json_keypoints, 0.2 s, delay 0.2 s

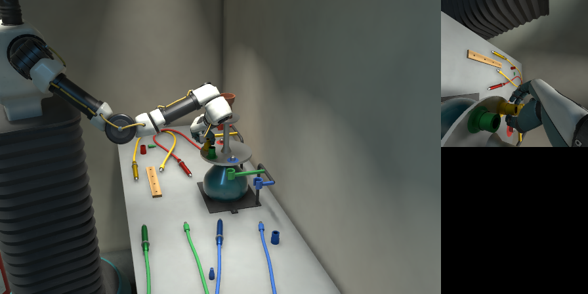R 541 -314 225, 47 27 -84, -50 87 0, 28, tips 15 25 124, 24 68 125, 6 68 125, -10 40 66, -22 39 60. Base. Camera -152 -1603 922, 45 77 -44, 87 -50 1
{"arm": {"points": [484.2, -346.7, 325.0, 553.0, -334.6, 224.6, 529.2, -293.3, 224.5], "thumb": [15.2, 25.4, 124.5], "index": [23.7, 68.1, 125.4], "middle": [6.5, 68.2, 125.1], "ring": [-9.8, 39.9, 66.3], "little": [-21.7, 38.9, 59.9]}, "base": [0.0, 0.0, 0.000]}

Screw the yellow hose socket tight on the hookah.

{"arm": {"points": [483.7, -345.6, 325.2, 551.0, -332.4, 224.6, 531.7, -296.6, 224.6], "thumb": [15.2, 29.9, 124.5], "index": [23.7, 63.6, 125.4], "middle": [6.5, 64.2, 125.1], "ring": [-9.8, 39.9, 66.4], "little": [-21.4, 39.3, 59.5]}, "base": [0.0, 0.1, 0.000]}
